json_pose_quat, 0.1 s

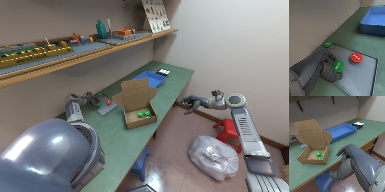R 566 55 190, -45 55 -70, 78 63 0, 41, tips 15 8 124, 15 85 126, 7 43 75, -10 40 66, -21 39 60. L 404 687 25, 31 -32 -90, -71 -70 0, 25, tips 15 -19 124, 15 -74 125, 6 -43 66, -10 -40 59, -21 -40 54. Base. Head 31 40. Camera 106 46 626, 65 40 -65, 52 -85 0
{"right": {"position": [0.566, 0.055, 0.190], "rotation": [0.347, -0.398, -0.833, -0.166], "gripper": 0.041, "thumb": [0.015, 0.008, 0.124], "index": [0.015, 0.085, 0.126], "middle": [0.007, 0.043, 0.075], "ring": [-0.010, 0.040, 0.066], "little": [-0.021, 0.039, 0.060]}, "left": {"position": [0.404, 0.687, 0.025], "rotation": [0.088, 0.898, -0.377, 0.209], "gripper": 0.025, "thumb": [0.015, -0.019, 0.124], "index": [0.015, -0.074, 0.125], "middle": [0.006, -0.043, 0.066], "ring": [-0.010, -0.040, 0.059], "little": [-0.021, -0.040, 0.054]}, "base": [0.000, 0.000, 0.000], "head": [0.548, 0.706]}

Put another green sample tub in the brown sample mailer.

{"right": {"rotation": [0.347, -0.397, -0.833, -0.167], "middle": [0.007, 0.043, 0.074]}, "left": {"position": [0.405, 0.686, 0.025], "gripper": 0.010, "thumb": [0.016, -0.032, 0.122], "index": [0.017, -0.060, 0.123], "middle": [0.006, -0.045, 0.063], "ring": [-0.011, -0.042, 0.057], "little": [-0.021, -0.041, 0.052]}}
